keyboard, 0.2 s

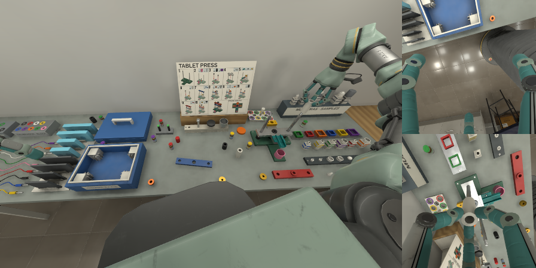R 514 388 509, -1 100 -1, -74 -2 -67, 22, tips 0 -18 146, 17 9 146, -17 9 146. L -408 231 109, 0 100 0, 95 0 32, 142, tips 0 82 147, 71 -41 147, -71 -41 147. Base. Camera 682, 0 78 63, 100 0 0

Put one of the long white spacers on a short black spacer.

R> d1 f15 w1 x15 middle 1 0 -1
